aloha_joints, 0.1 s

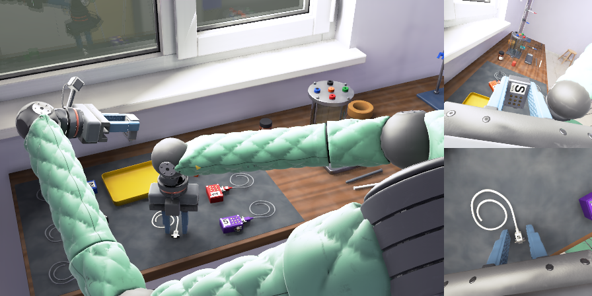R joints 62 -17 -88 47 -117 79 -95, 759 384 17, 0 0 -100, -32 -95 0, 30. L joints 32 30 4 72 97 -95 112, 876 454 258, 22 -93 -30, -96 -26 9, 34. Torso joints 796. Camera -219 558 951, 78 -23 -58, -28 -96 0
[0.561, 0.531, 0.068, 1.261, 1.695, -1.651, 1.959, 0.31, 1.077, -0.290, -1.535, 0.818, -2.050, 1.372, -1.666, 0.27, 0.796]

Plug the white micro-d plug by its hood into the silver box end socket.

[0.560, 0.530, 0.068, 1.263, 1.695, -1.651, 1.960, 0.00, 1.063, -0.293, -1.519, 0.809, -2.073, 1.372, -1.674, 0.27, 0.796]
